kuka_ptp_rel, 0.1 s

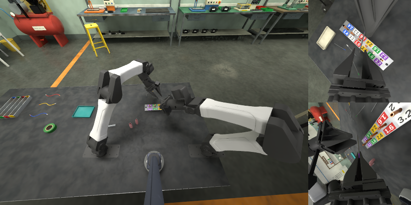R joints 44 -21 142 7 79 -91, 327 -54 126, 42 68 -60, -42 -44 -79, 2. L joints 30 43 59 75 54 61, 376 -35 114, -26 -53 -81, -55 77 -33, 26. Head 0 52. Camera -85 0 638, 62 0 -79, 0 -100 0

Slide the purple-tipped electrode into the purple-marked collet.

R: PTP_REL {A1 0.52, A2 -0.40, A3 -0.73, A4 1.57, A5 0.49, A6 1.46}
R: GRIP(0.0)
L: PTP_REL {A1 -0.90, A2 -1.26, A3 0.14, A4 0.88, A5 1.24, A6 -2.23}
